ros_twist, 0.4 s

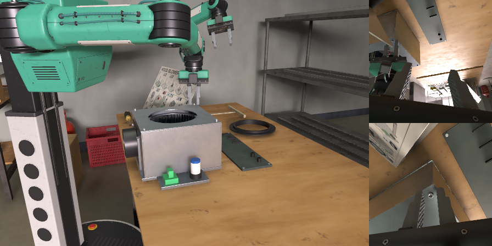R 479 128 177, 0 -1 -100, 100 7 0, 19. L 578 327 384, 15 -60 -79, 98 0 18, 56. Base. Camera 637 -953 439, -17 94 -30, 98 17 -3

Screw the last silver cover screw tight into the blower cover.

right_twist: {linear: {x: 0.001, y: -0.001, z: -0.001}, angular: {x: 0.01, y: 0.03, z: 2.04}}
right_gripper: {position: 0.019}
left_twist: {linear: {x: 0.000, y: 0.000, z: 0.000}, angular: {x: 0.00, y: 0.00, z: 0.00}}
left_gripper: {position: 0.056}
cmd_vel: {linear: {x: 0.000, y: 0.000}, angular: {z: 0.000}}
